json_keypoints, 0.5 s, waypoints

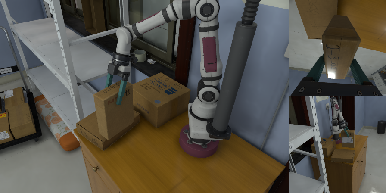R 362 37 254, 21 31 -93, -81 58 1, 59. Camera 169 717 768, 8 -80 -59, -99 -10 0
{"arm": {"points": [337.0, -0.4, 364.8, 394.7, 14.4, 253.4, 330.2, 60.5, 254.3]}}

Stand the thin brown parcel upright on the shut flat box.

{"arm": {"points": [396.1, -88.7, 349.9, 453.8, -74.5, 238.8, 391.3, -29.7, 238.7]}}
